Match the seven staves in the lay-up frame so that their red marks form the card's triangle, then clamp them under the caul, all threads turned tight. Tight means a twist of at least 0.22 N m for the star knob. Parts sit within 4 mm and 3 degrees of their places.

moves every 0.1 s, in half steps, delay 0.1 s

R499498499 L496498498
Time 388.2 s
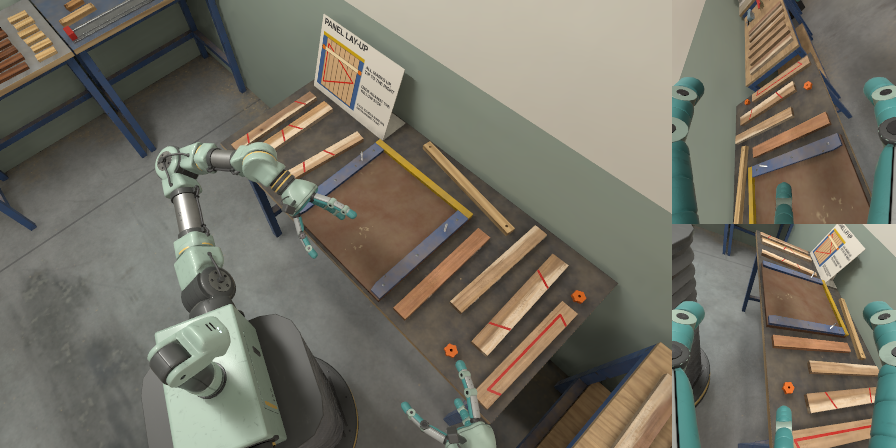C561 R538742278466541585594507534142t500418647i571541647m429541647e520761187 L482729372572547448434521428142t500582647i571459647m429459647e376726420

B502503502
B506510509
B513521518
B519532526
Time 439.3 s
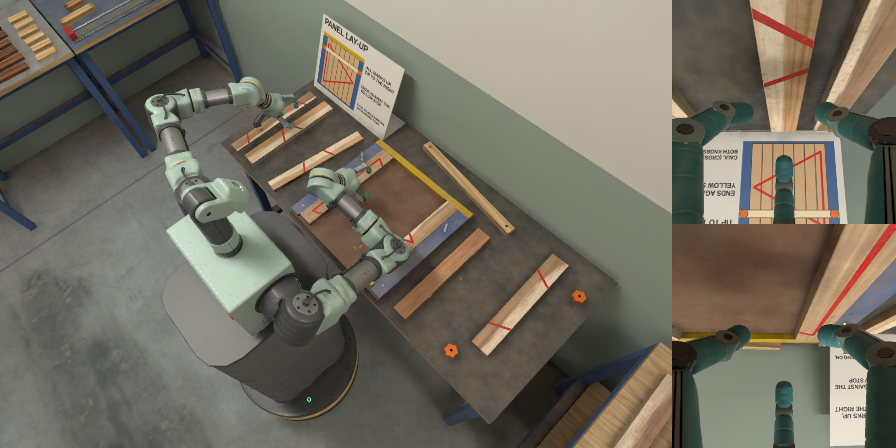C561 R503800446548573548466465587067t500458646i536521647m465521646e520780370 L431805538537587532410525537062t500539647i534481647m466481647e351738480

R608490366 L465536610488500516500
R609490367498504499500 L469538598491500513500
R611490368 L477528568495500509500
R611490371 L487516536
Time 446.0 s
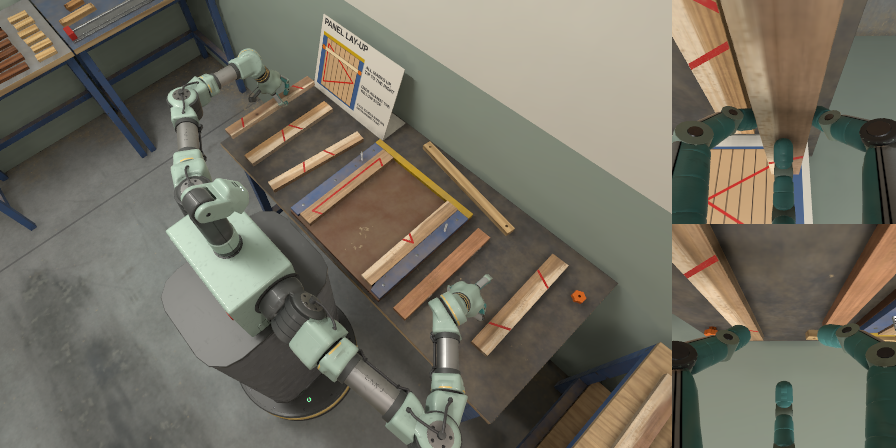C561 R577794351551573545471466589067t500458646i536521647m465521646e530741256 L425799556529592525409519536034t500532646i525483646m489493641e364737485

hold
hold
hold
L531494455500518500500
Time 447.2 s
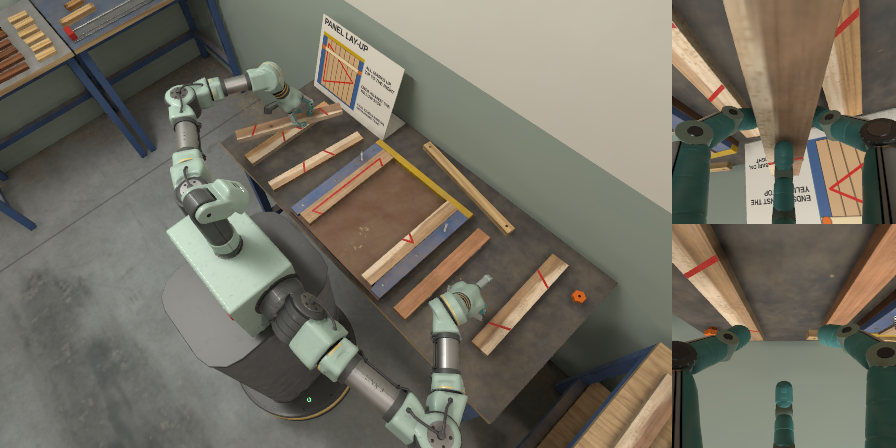C561 R577794351551573545471466589067t500458646i536521647m465521646e530742256 L452796519538592509436519575037t500532646i526483646m486492642e365735486

L589490357498558499500
L586492357500562500500t501478491m497499502
L580492360500566500500e573500514
L575494363499574502500e577500512
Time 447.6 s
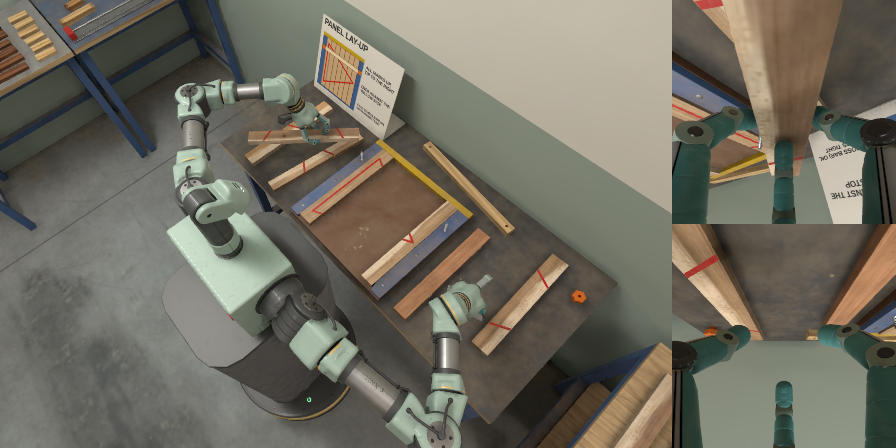C561 R577794351551573545471466589067t500458646i536521647m465521646e530742256 L465796499539592498460519589037t500532646i526483646m486492642e371736487

L569494367499580502500e581502510
L562496368499582502500e587506507
L558496370500584500500e595510504
L553496373500584500500e598506501
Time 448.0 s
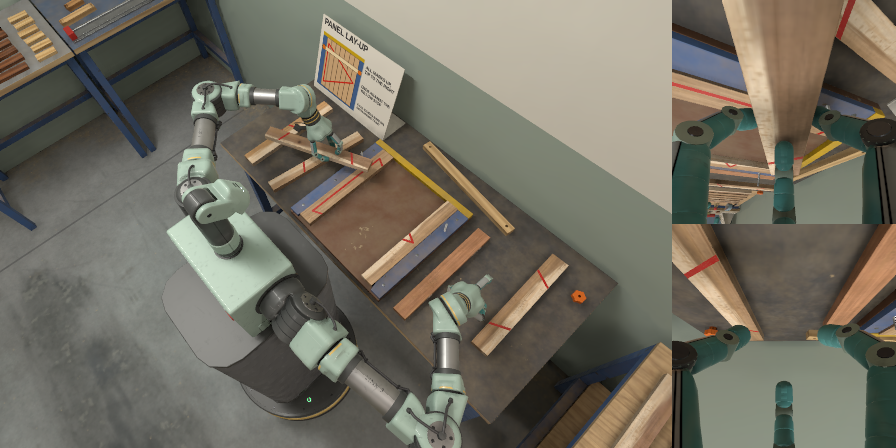C561 R578794351551573545471466589067t500458646i536521647m465521646e530742256 L476796478534592482500520598037t500532646i526483646m485492643e383736489

L550496376498584499500
L545498382500584500500
L540496391500584500500
L529496406500584500500
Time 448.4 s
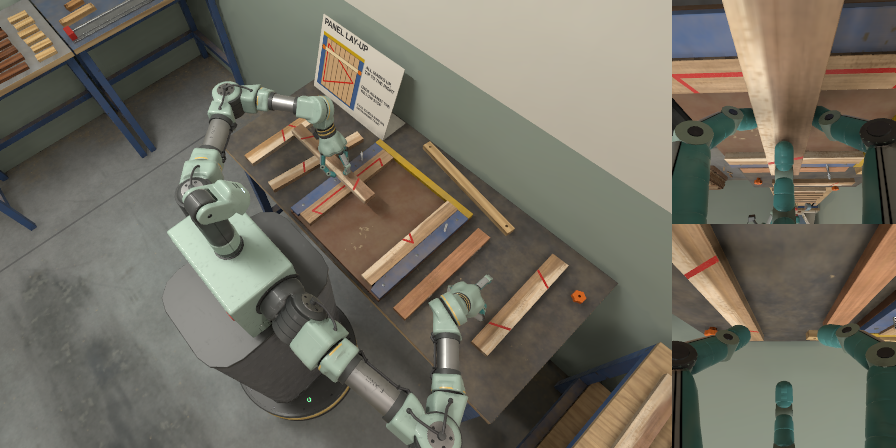C561 R578794351551573545471466589067t500458646i536521647m465521646e530742256 L484796458523592468543520588037t500532646i526483646m485492643e398738489

L516498424500582500500
L502500446500580500500
L491500462500578500500
L483500477500578500500
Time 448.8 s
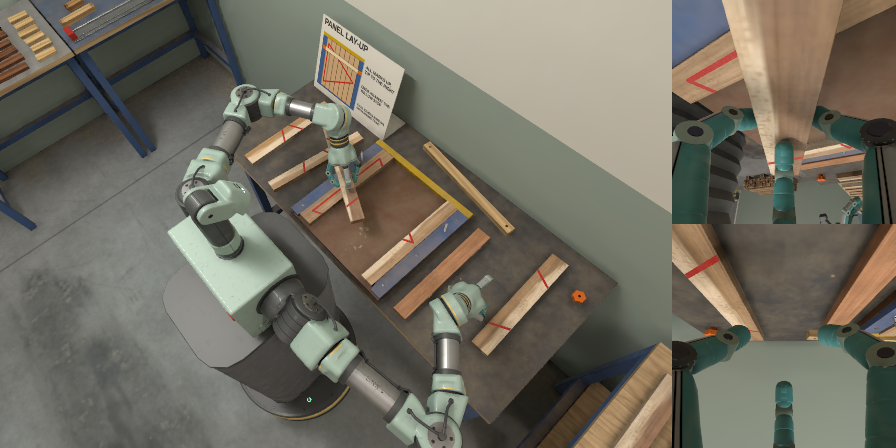C561 R578794351551573545471465589067t500458646i536521647m465521646e530742256 L486796446507592461577520561037t500532646i526483646m485492643e412739486

L479502484500576500500
L478502491500576500500
L480502496501576498500
L480502501501578498500
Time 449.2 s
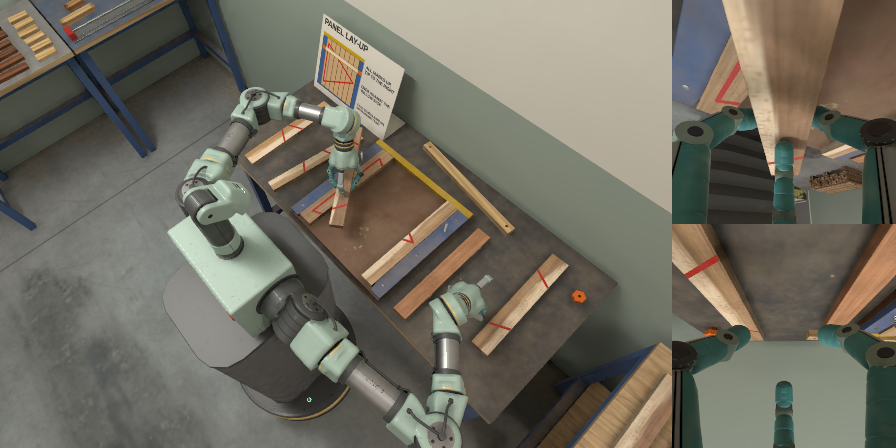C561 R578794351551573545471466589067t500458646i536521647m465521646e530742256 L483797444490592462595520524037t500532646i526483646m485492643e419740484

L482502503501578498500
L483506504502576501500e543500482
L490510502502570501500e544500480
L504526490502554501500e544514477
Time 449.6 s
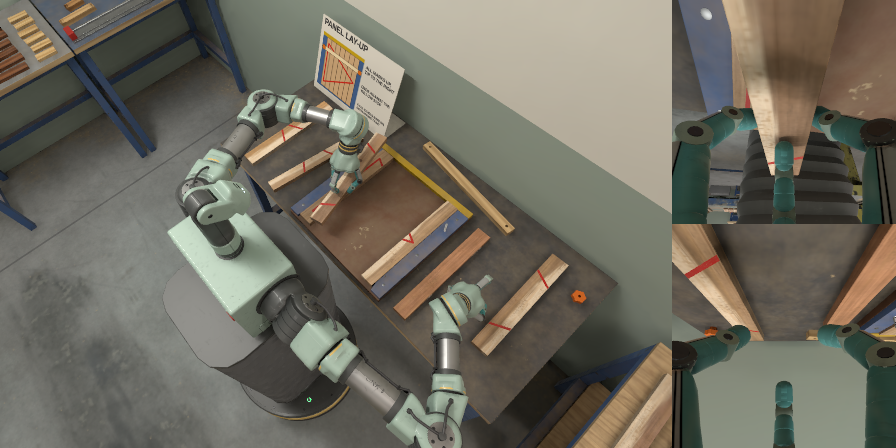C561 R578794351551573545471466589067t500458646i536521647m465521646e530742256 L480798444474592470596520479037t500532646i526483646m485492643e427741481

L517544475501534498500e548534473
L527562460501518498500e549550469
L534570452e550556464
L530568460
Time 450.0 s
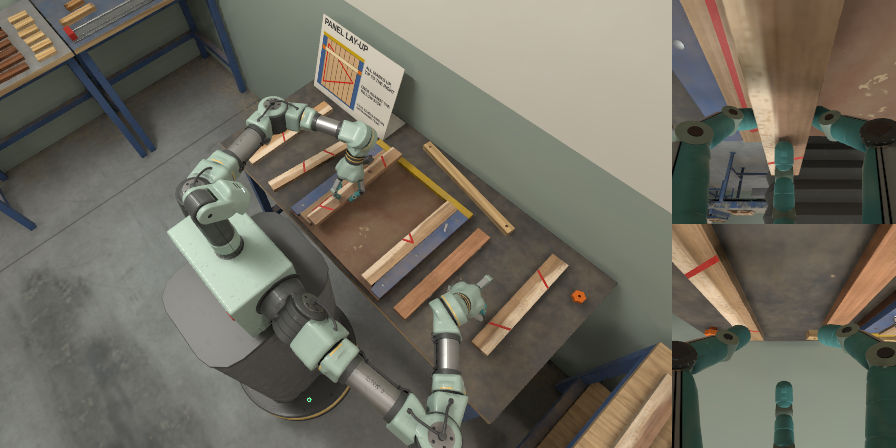C561 R578794351551573545471466589067t500458646i536521647m465521646e530742256 L483805441470592475591520465037t500532646i526483646m485492643e432745478

L524562470
L515552483
L508542494
L507526504
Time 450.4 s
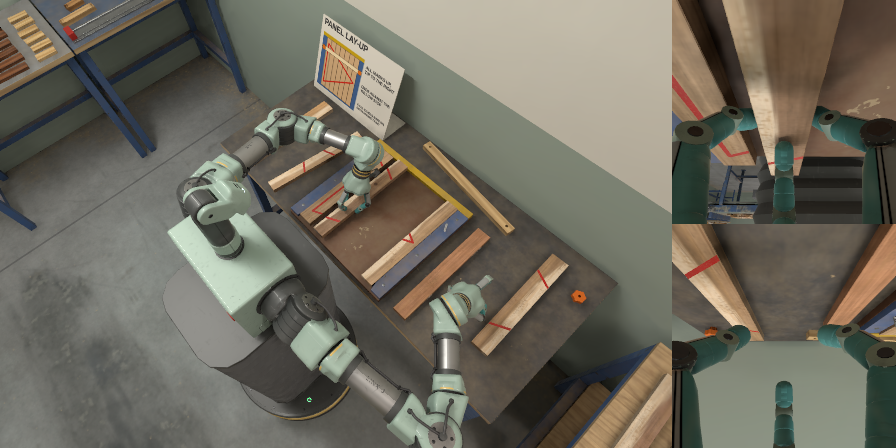C561 R578794351551573545471465589067t500458646i536521647m465521646e530742256 L487816436470592475591520464037t500532646i526483646m485492643e438754473

L509514511
L508504509
hold
L500496503
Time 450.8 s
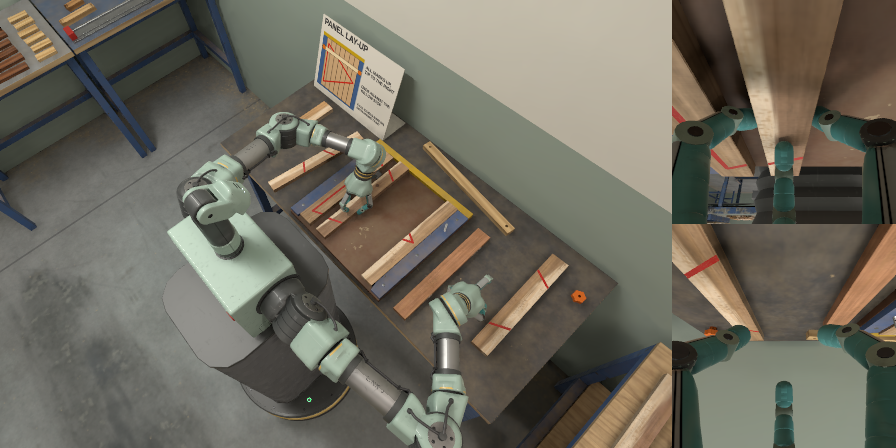C561 R578794351551573545471465589067t500458646i536521647m465521646e530742256 L488818437470592475591520464038t500532646i526483646m485491643e439756472

L500496503
hold
hold
L497496500
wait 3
L497496500
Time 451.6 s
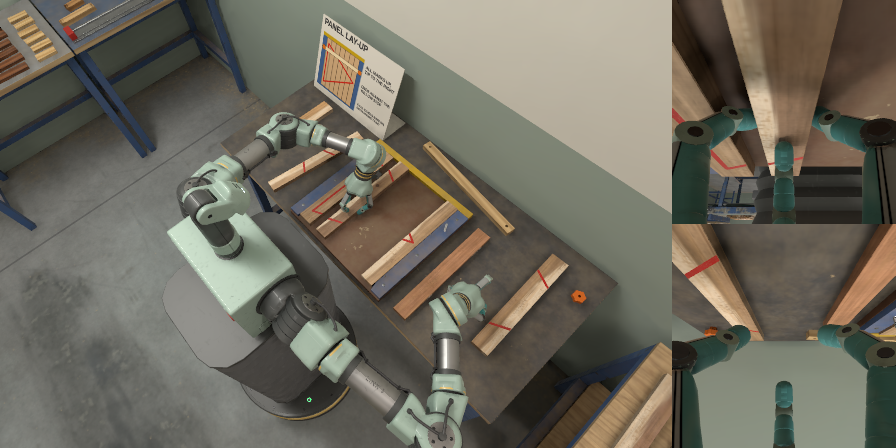C561 R578794351551573545471465589067t500458646i536521647m465521646e530742256 L489818437470592475591520464038t500532646i526483646m485491643e439756472

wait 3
Lt501479492i480523487m498500502
L499498502500500500500t500490497i491512496m499500501
L500498503t500501500i500500501m499500500
L500498503502500501500t500502500i501499500m498499500
L500496503504500501500t500503500i503499500m497498500
